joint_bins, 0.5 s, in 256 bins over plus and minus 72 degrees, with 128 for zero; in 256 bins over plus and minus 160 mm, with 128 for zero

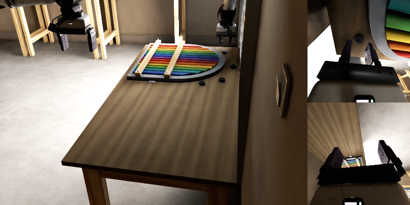R joints 65 7 -85 93 65 -92 84, 442 74 298, 0 0 -100, 0 -100 0, 94. L joints -31 65 -102 73 -76 -44 -12, -285 543 57, 0 0 -100, 0 -100 0, 36. Torso joints 618. Base. Camera 1387 594 669, -83 -23 -50, -24 97 -6

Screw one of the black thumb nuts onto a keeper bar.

128 128 128 128 128 128 128 255 130 118 129 112 124 133 136 99 128 128 128 128
